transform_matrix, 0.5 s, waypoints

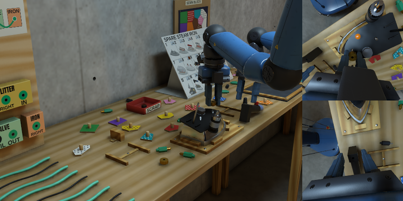R 465 -76 95, -5 26 -96, 98 17 0, 48. L 476 96 119, -1 0 -100, 49 87 0, 22. Base. Camera -308 1007 536, 73 -60 -33, -64 -77 -2
right matrix: -0.166 0.985 -0.049 0.465 0.950 0.173 0.260 -0.076 0.265 -0.003 -0.964 0.095; gripper: 0.048
left matrix: -0.873 0.488 -0.005 0.476 0.488 0.873 0.002 0.096 0.006 0.000 -1.000 0.119; gripper: 0.022
base: 0.000 0.000 0.000

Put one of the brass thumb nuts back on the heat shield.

left matrix: -0.873 0.488 -0.005 0.476 0.488 0.873 0.002 0.096 0.005 0.000 -1.000 0.106; gripper: 0.016
